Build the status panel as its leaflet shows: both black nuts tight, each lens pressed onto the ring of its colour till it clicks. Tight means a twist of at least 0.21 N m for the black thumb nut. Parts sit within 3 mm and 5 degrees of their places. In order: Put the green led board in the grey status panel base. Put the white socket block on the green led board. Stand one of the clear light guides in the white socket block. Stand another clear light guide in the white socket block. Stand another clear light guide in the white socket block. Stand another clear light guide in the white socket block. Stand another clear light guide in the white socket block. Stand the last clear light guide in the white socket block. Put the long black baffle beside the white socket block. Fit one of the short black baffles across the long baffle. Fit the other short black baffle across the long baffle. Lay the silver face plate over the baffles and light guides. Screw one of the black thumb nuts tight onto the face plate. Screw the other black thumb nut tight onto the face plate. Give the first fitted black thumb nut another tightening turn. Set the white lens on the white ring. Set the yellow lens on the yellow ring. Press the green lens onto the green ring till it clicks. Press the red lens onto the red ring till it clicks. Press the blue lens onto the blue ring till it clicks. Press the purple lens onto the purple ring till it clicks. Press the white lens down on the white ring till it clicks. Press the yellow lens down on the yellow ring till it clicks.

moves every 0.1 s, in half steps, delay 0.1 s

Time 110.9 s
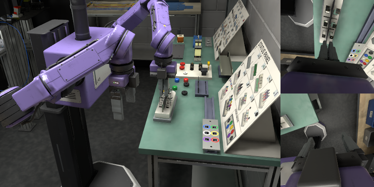C529 R482620441500600500468500405094e409598416 L517637500501600500597499475007e509566583

L560460577
L577478598502496502505
L587492610502496500500e525506597
L589498614502494500500e522512599
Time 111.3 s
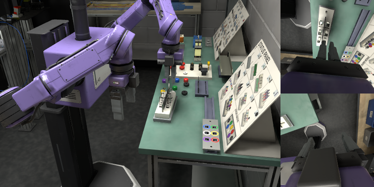C529 R482620441500600500468500405094e409599416 L527632513500600500597499476012e512566595

L591504614e520518599
L590508616502494500500e517522596
L591518614e515528592
L587528613500496500505e514534585
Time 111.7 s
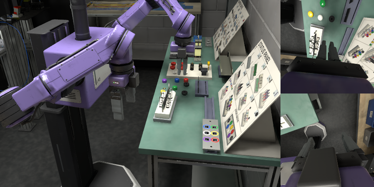C529 R482620441500600500468500405094e409598416 L541633531500600500598500479012e515569610

L586544609500496500500e513540579
L584554607500496500497e512544573
L579562600502496500500e512546565
L572566593502496500500e511546557
